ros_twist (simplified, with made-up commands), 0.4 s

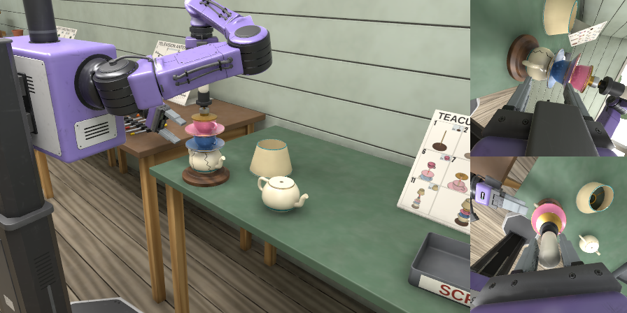R 450 -140 330, 0 0 -100, 68 -74 0, 42. L 439 -32 140, 8 -91 -40, 3 -40 92, 66. Base. Camera -458 -942 594, 74 55 -40, 60 -80 0

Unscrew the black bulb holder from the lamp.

right_twist: {linear: {x: -0.003, y: 0.000, z: 0.002}, angular: {x: 0.00, y: 0.00, z: -2.24}}
right_gripper: {position: 0.042}
left_twist: {linear: {x: 0.000, y: 0.000, z: 0.000}, angular: {x: 0.00, y: 0.00, z: 0.00}}
left_gripper: {position: 0.066}
cmd_vel: {linear: {x: 0.000, y: 0.000}, angular: {z: 0.000}}
